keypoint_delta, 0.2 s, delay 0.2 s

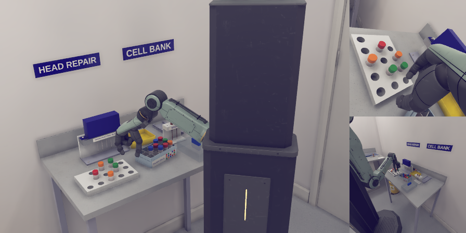R -210 725 1318, 0 100 1, -95 0 31, 28, tips 19 24 149, 20 89 150, 8 52 89, -13 49 80. Base. Camera 821, -1 40 92, 100 4 0

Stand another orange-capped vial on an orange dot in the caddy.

R440502427499500509504501486t500500500i499499500m500500500r500500500 B500500500
